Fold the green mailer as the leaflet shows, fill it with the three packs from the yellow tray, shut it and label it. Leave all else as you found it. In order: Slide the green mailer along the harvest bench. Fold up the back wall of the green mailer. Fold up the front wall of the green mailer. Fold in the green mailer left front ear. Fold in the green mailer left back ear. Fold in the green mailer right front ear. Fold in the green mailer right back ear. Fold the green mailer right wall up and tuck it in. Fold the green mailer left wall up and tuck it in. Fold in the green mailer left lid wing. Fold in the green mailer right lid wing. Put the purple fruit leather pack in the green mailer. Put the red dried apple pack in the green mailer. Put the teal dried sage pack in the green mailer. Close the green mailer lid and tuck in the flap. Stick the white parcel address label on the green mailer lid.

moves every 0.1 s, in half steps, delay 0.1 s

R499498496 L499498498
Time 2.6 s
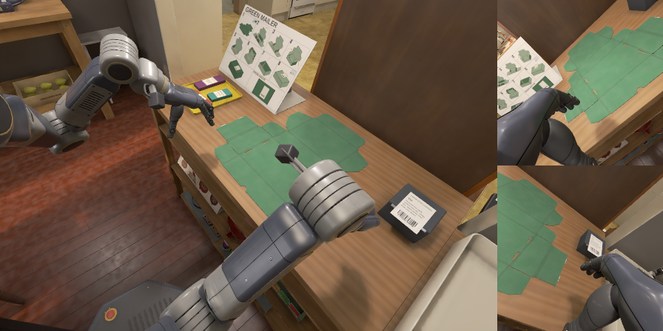C550 R547604302500600500584500554096t515488623i521606624m504606625r487607622l472604602e487613262 L468610373500600500415500447096t515512623i521394624m504394625r487393622l472396602e387610361

B502504498
B506515492
B513529485
R497500509 B518540480
B522548476
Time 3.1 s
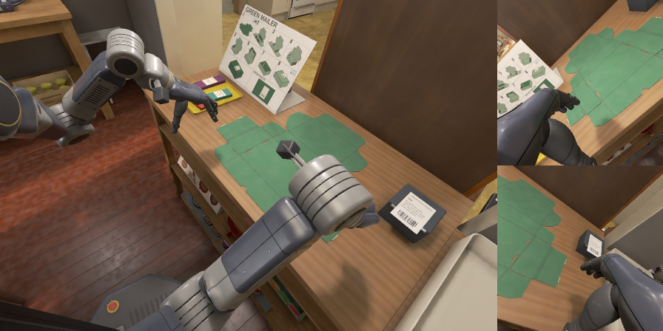C550 R547604308500600500587500550096t515488623i521606624m504606625r487607622l472604602e485613271 L471609381500600500413500450096t515512623i521394624m504394625r487393622l472396602e390610374

B523551474
B523549475
B520543478
B515533483
B508520489
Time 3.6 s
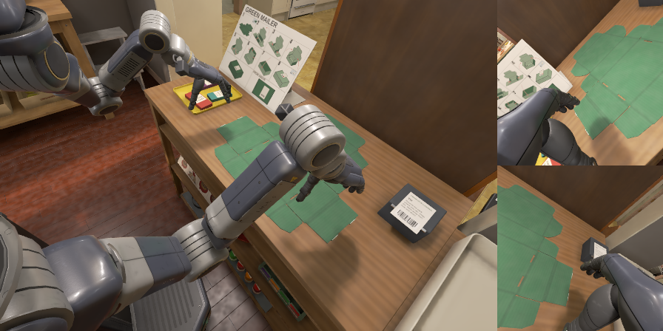C550 R548604325500600499591500542096t515488623i521606624m504606625r487607622l472604602e483613292 L478610405500600499409500458096t515512623i521394624m504394625r487393622l472396602e397610403

hold
hold
L497496490
hold
hold
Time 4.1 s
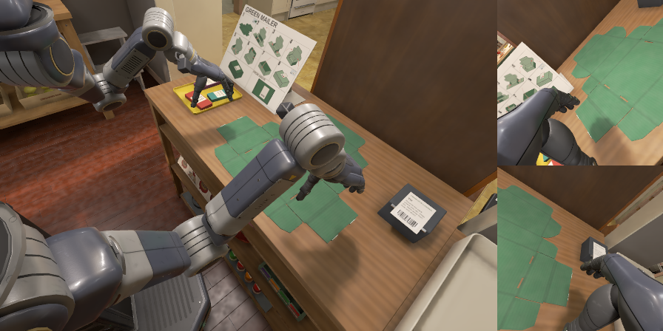C550 R548604324500600500591500542096t515488623i521606624m504606625r487607622l472604602e483613293 L479610404500600500409500459096t515512623i521394624m504394625r487393622l472396602e397610405

hold
hold
hold
hold
hold
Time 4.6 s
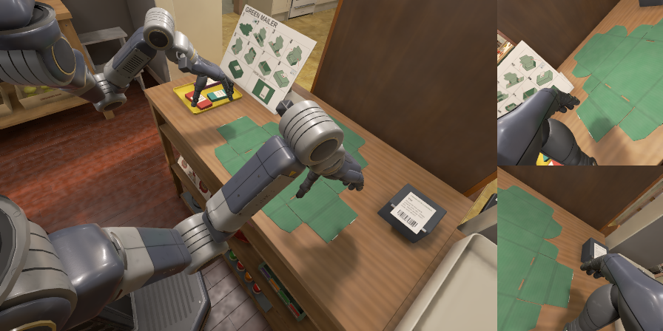C550 R548604325500600500591500542096t515488623i521606624m504606625r487607622l472604602e483613294 L479610405500600500409500459096t515512623i521394624m504394625r487393622l472396602e397610405

Lt501500500i500499500
Lt524485503i501491496m500495499r500499500
Lt552455494i503480490m500483497r499490497l499497498
Lt557426475i505465476m500470490r498479491l496495496
Lt528412457i505469475m500463481r496475486l491488490
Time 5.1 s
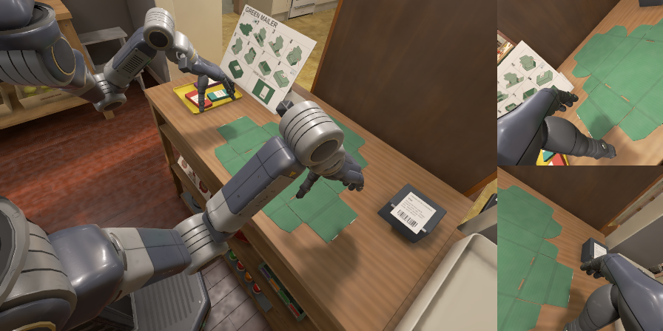C550 R548604325500600500591500542096t515488623i521606624m504606625r487607622l472604602e483613293 L479610405500600500409500459081t567471618i524374614m504376622r487382618l471394601e397610405

Lt493428458i503483484m500472482r496475482l489482483
Lt480458475m500486489r497485487
Lt484483490i500499498m501495494r499492492l496492491
Lt491494498r500496495l499497496
Rt502501500i500501500 Lt494497499r500497497l499498497
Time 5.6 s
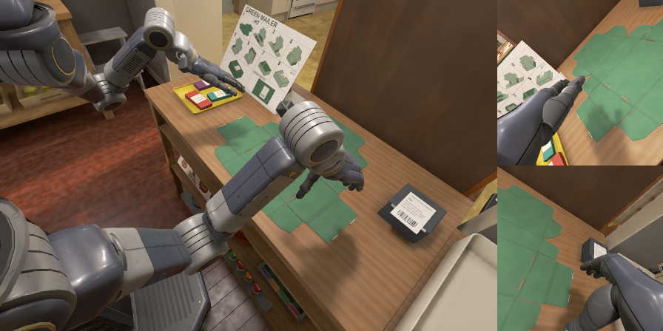C550 R548604325500600500591500542096t515488623i521606624m504606625r487607622l472604602e483613293 L479610405500600500409500459031t559399576i527357597m505348603r483357599l461379588e397610405

Rt524515503i501509496m500505499r500501500 Lm500499499
Rt552545494i502520490m500517497r499510496l499503498 Lt498498499
Rt557573475i505535476m500530490r498521491l496505496
Rt528588457i505531475m500537481r496525487l491512490
Rt492572458i503517484m501528481r496525482l489518483 Lt501500500
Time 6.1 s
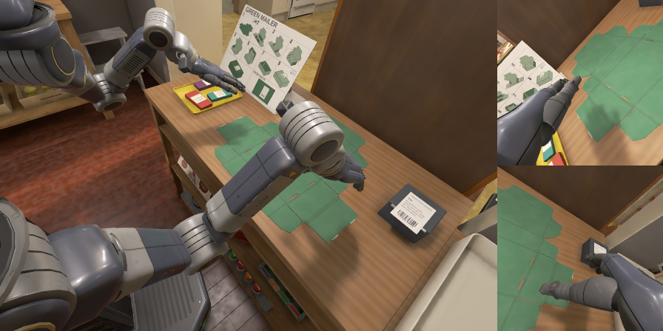C550 R548604325500600500591500542053t580574592i526641601m504644611r484631611l466611598e483613293 L479610405500600500409500459029t556396575i527357597m505347602r483355598l460379588e397610405

Rt479542475m501514489 Lt500500499
Rt484517490i500501498m500506494r499510490l496508491 Lt501500500
Rt492506497l499503496 Lt497499500
Rt494503500 Lt494498500
R500496500499498498500t496502500 Lt495498500
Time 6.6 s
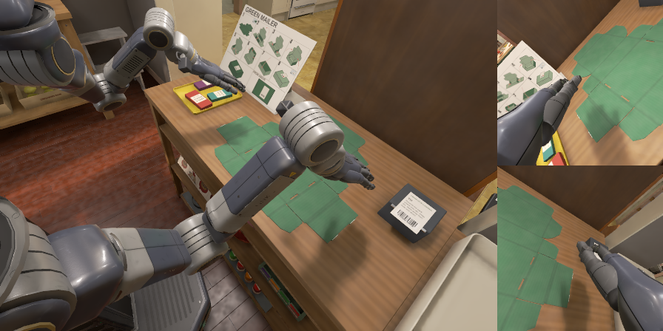C550 R548604325500600500591500542031t558602575i526643597m504654602r483644598l461621588e483613293 L479610405500600500409500459029t555396574i527357597m505347602r483355598l460379588e397610405

R506492505501494496500t498501499 Lt498499500
R511488509502490491500t499501499e513500488 Lt499500500
R515484516502484487500e520502477 Lt501500500
R517482522501480483500e523502472 Lt502501500l500498497
R516480526503476480500e526500469 Lt503501500
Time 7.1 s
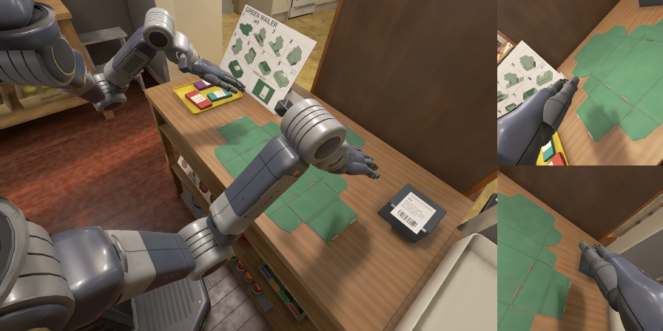C550 R552601329510600501585491552030t556604575i526643597m504654602r483644598l461621588e487613290 L479610405500600500409500459029t553395574i527357597m505347602r483355598l460379588e397610405

R515480531502470479500e528500462
R512482534502468479500t501500500e529498456
R506490536503466480500e529498452
R502500535503464482500t501500500e528500446
R498510534502464485500t499500500e526498440
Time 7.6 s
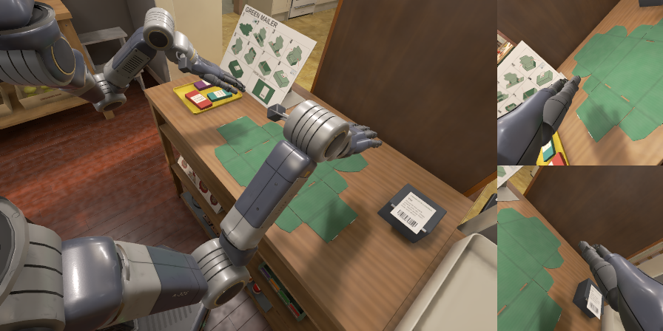C550 R556598340527596508561477575030t557603575i526643597m504654602r483644598l461621588e495613277 L479610405500600500409500459029t555396574i527357597m505347602r483355598l461379588e397610405

R490520530501464489500e523496437
R482532524502464493500t499500500e520498434
R478540519503466497500e516498433
R476548511504470501500e510496435
R474554504506474507500e506496436
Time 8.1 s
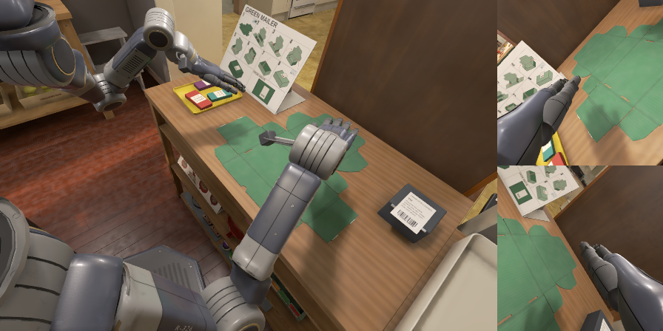C550 R551609347527594519531472591030t555604575i526643597m504654602r483644598l461621588e500612259 L479610405500600500409500459029t555396574i527357597m505347602r483355598l461379588e397610405

R472558498505480511500e501496439
R473554493505484511500e498494444
R474552489506486513500e497494449
R477548486506490513500e495496454
R479542485506494513500e495496462
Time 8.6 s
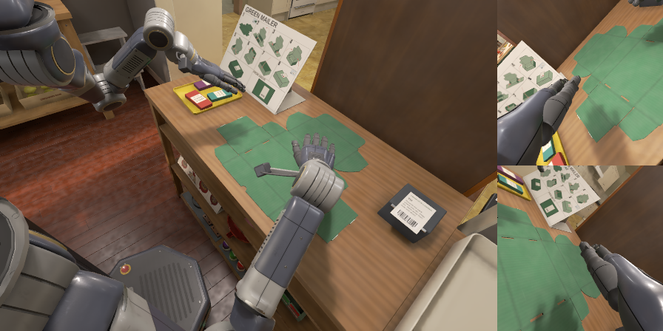C550 R544622346515595527522471593030t555604575i526643597m504654602r483644598l461621588e499611244 L479610405500600500409500459029t555396574i527357597m505347602r483355598l461379588e397610405

R481534487505496511500e495496468
R486526488505498509500e495496476
R491518490e497498484
R494510493501500504500e500498494
hold
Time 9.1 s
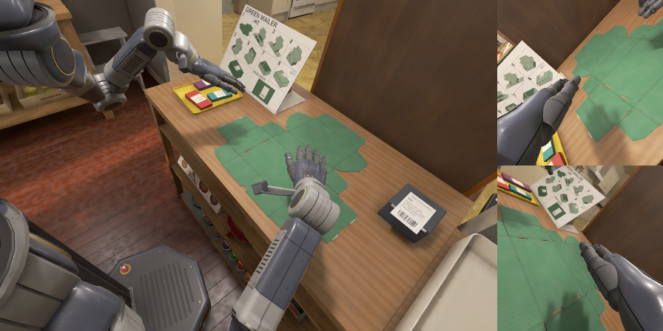C550 R541629343507595530522469592030t555604575i526643597m504654602r483644598l461621588e497610238 L479610405500600500409500459029t555396574i527357597m505347602r483355598l461379588e397610405

hold
Rl499502497
hold
hold
R498498499
hold
R497498497
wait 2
L522516491502522491500
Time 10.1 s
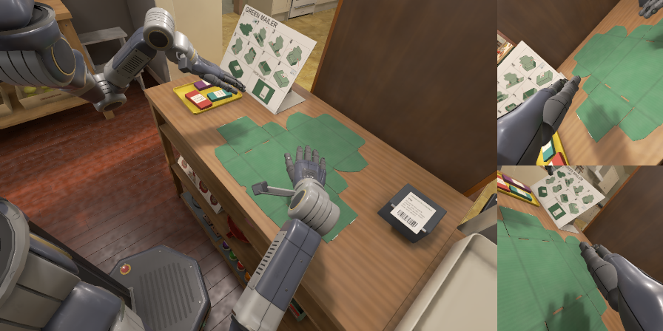C550 R540629343507595530523469592030t555604575i526643597m504654602r483644598l460621588e497610238 L479610405500600500409500459029t555396574i527357597m505347602r483355598l461379588e397610405

L547536484501542481500
L554542480500550479500
L554542480502550479500
L557542481501550477500
L557542481501550477500e503506491
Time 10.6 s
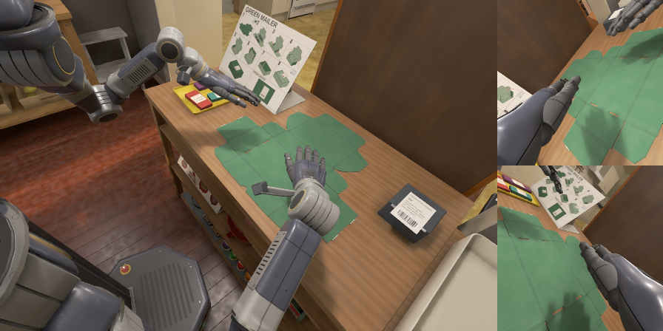C550 R540629343507595530523469592030t555604575i526643597m504654602r483644598l460621588e497610238 L492620401515599497401515497029t555396574i527357597m505347602r483355598l461379588e395617396

L557544481501550477500
L551540483500546479500
L532524488500528485500
hold
R498498499
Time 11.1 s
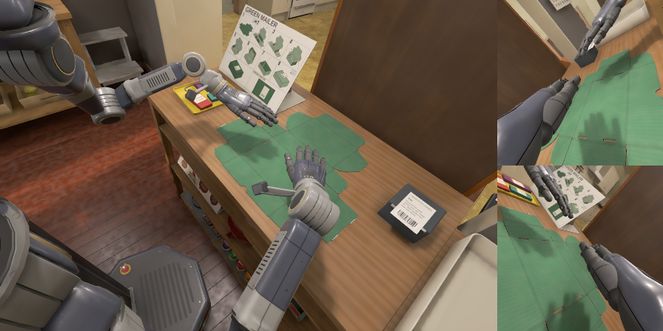C550 R541629343507595530523469592030t555604575i526643597m504654602r483644598l460621587e497610238 L505629397529595490410531532029t555396574i527357597m505347602r483355598l461379588e398617397

hold
L498498499500500500500
hold
R499502498 L500504500
R499514498e502514501 L499514498e501514504
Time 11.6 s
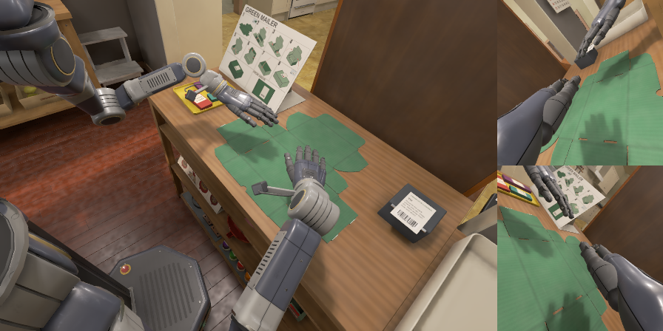C550 R540629343507595530523469592030t555604575i526643597m504654602r483644598l460621587e497610238 L505629397529595490410531532029t555396574i527357597m505347602r483355598l461379588e398617397

R498530499e502532501 L498530499e501530504
R498544499e501542502 L498542499e501542502
R498550501e497546503 L498550499e501544496
R499548498e499544502 L498548499e501544496
R499542498e501540502 L498542499e502540499
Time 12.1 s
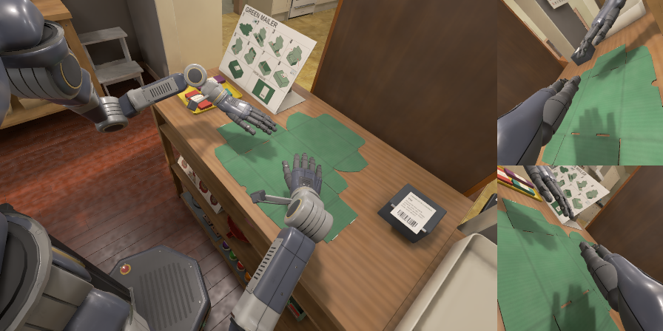C550 R540640343507595530523469592030t555604575i526643597m504654602r483644598l460622587e496621238 L505640397529595490410531532029t555396574i527357597m505347602r483355598l461379588e398628396

R498538499e502538501 L499538498e503538503
R498536499e502538501 L499536498e503538503
R499534498e504538501 L498536499e503538503
R499528498l500502497e506534500 L498528499e502536508
R498514499e506522500 Le503520510
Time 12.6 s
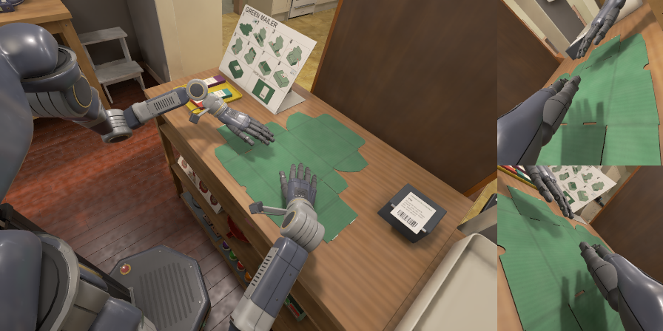C550 R541651343507595530523469592030t555604575i526643597m504654602r483644598l460622587e497632238 L505651397529595490410531532029t555396574i527357597m505347602r483355598l461379588e398639396

L499500498
hold
hold
hold
R498540501 L498540501
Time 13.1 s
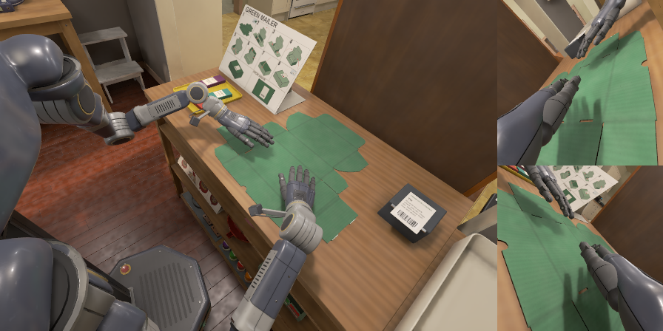C550 R540651343507595530523469592030t555604575i526643597m504654602r483644598l461621587e497633238 L505651397529595490410531532029t555396574i527357597m505347602r483355598l461379588e398639397

R499574502500498500500 L497576503
R498568501 L498568501
R498542501 L498542501
R499518498 L498520501
Li500500501
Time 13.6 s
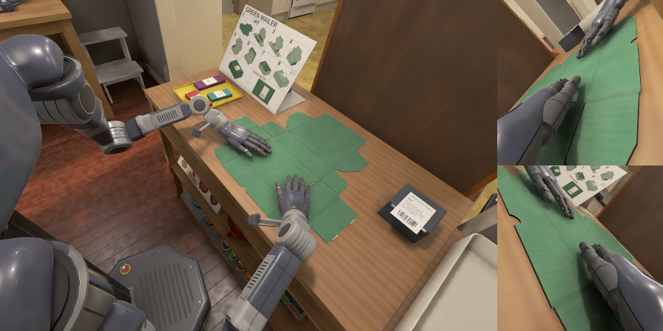C550 R540665344507595531522469592030t555604575i526643597m504655601r483645597l461621587e492637239 L505665397530595490411531532030t555396574i527356596m505345600r483355597l461379588e397644390

Ri500499501
R500502500m501498502 Li500501501m499502503
Ri501499502 L499502498i500502501
R498506499m500499501 L499506498i500501501m499503503
R498510499i500499501m500498502 L498508499
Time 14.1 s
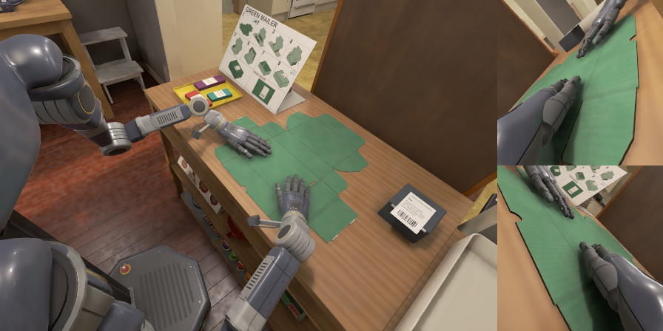C550 R540665344507595531522468592030t555604575i527644597m504655600r483645597l461622587e492638239 L505665397530595489411532532030t555396574i527356596m504345600r483354597l461379588e397644389

R498512499i500499501m500497503r499499501 L498510499r499501501
R500512500 Lm500504504
hold
Ri500498503l500500499 Lm500504504r500502502
R498508499i500497503r499498503 Lm500504505r500503503
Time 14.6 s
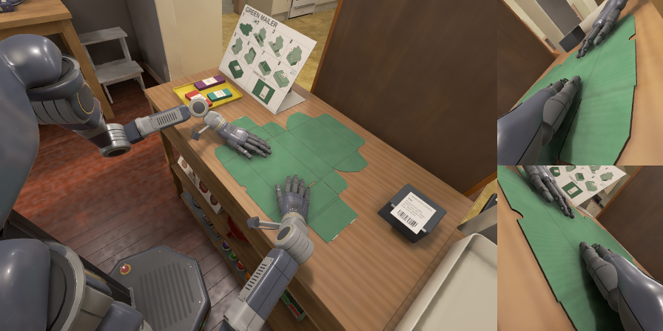C550 R541666344508594532522467592032t555604575i527645595m504655599r482646596l461622587e491638240 L505666397531594489411533532031t555396574i526355595m504345599r482354596l461379587e397644388

Rl499501498 Li501502503l499498497
R498510499i500498503m500496505r499497503 L498508499i501503503l499498496
R491512492494498502500i500497504r499499502 L490510495501504504500m500505506l499498496
R484514482494494502500m501495506r500498502l500502497 L482510489502506506500m500505507r500503504l500497495
R475514472494490502500i501496505m501494507r500497504l500502497 L469510480502508506500i501504504m501506507l500498495
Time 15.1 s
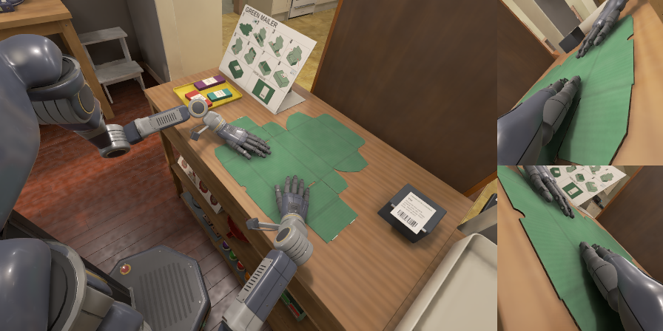C550 R540666342508594533520466592032t555604575i526645595m504656599r481647595l460621587e489639238 L504666397532594489412533533032t555396574i527355595m503344599r481354596l460378587e396645387

R466514464493486504500i501495505r501497503l500502496 L461510474502512506500r502504505l500498495
R463516461493486504500m501493508r501497504l500502496 L459510473500514506500m502508509l500499498
R465516460492484502500m502493509l500502496 L459512473500514508500m503507508l500501502
R466516462492484502500i501495506m502492509r502496505l500502496 L459512473502514508500i500504505m503508509r502504505l500501502
R464516463492484502500r502496504l499502496 L459512473502516508500m503507508r502505505l500501502
